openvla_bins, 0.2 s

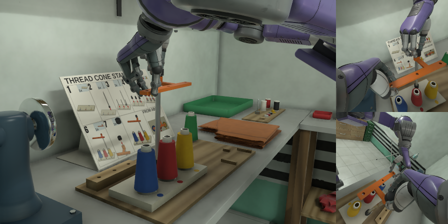R -26 -112 786, -1 98 21, -24 21 -95, 26, tips 15 26 124, 23 66 126, 6 68 125, -10 41 66. L -45 -49 661, 16 88 45, 83 13 -54, 16, tips 15 -30 124, 23 -60 125, 6 -60 125, -10 -43 56. Base. Camera 360, 1 -98 -21

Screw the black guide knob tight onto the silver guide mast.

128 129 128 128 107 123 27 128 124 128 128 129 128 128 126 128 128 128 128 128 128 128 128 128 128 2 128 128 128 128 128 128 128 128 128 128 128 128 128 128 128
